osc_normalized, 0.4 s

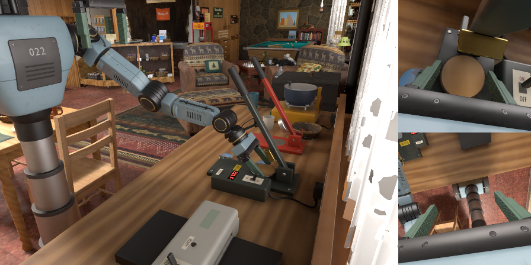R 356 19 472, 0 0 -100, 0 -100 0, 110. L 686 334 42, 70 1 -72, 0 -100 -1, 86. Camera 878 -498 512, -43 82 -38, 89 46 -2

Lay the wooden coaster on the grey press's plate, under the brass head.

[0.000, 0.000, 0.000, 0.000, 0.000, 0.000, -1.00, 0.000, -0.001, -0.055, 0.000, 0.000, 0.000, -0.31]
